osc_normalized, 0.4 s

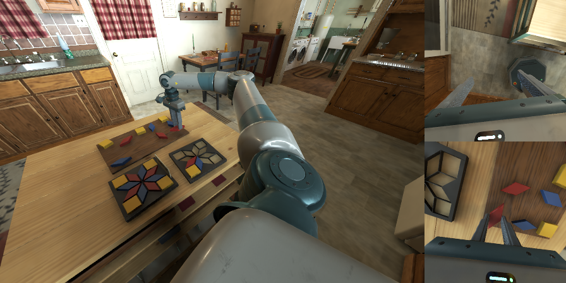R 630 -554 62, 0 0 -100, 99 -13 0, 33. L 377 438 258, 0 0 -100, 0 -100 0, 128. Base. Head -59 41. Camera 98 -72 539, 39 -64 -66, -85 -52 0

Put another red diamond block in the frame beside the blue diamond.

[-0.360, 0.138, 0.032, 0.004, 0.000, -0.356, 0.62, 0.000, 0.000, 0.000, 0.000, 0.000, 0.000, -1.00, 0.000, 0.000, 0.000, 0.000, 0.000]
